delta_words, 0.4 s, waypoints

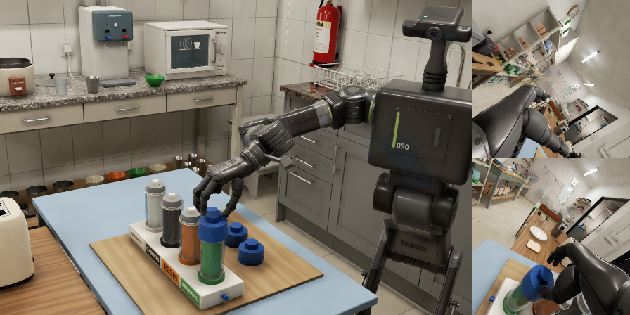R -28 554 1129, -29 95 -13, -86 -31 -40, 48, tips 15 15 124, 24 77 126, 6 79 125, -10 41 61, -22 40 55. L 497 373 957, -96 -16 22, 21 5 98, 96, tips 15 12 123, 21 -106 124, 4 -106 125, -13 -107 122, -28 -104 102. Base. Camera 1610, 1 35 94, 100 -4 0

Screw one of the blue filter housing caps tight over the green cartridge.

R right 1 down 3 tipnear 2 tipleft 4 close 2t500501500i500500500m500499500r500500503l500500503 L right 0 B500500500
